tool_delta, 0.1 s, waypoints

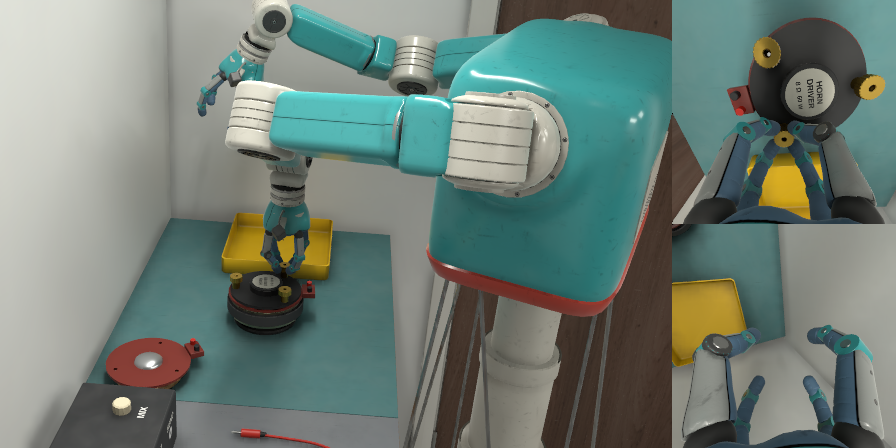R -181 502 1480, -41 91 8, -55 -32 77, 70, tips 0 -42 124, 41 0 123, 0 42 123, -42 0 123. L -44 712 1285, 0 100 0, -77 1 -63, 17, tips 0 15 124, 15 0 123, 0 -15 123, -15 0 123. Base. Camera 801, 3 44 90, 100 -7 0

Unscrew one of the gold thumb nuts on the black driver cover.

R500500499501500500499i500500499m500500499r500500499 L501500500500500471486t500488494i486500493m500514493r515500492 B500500499
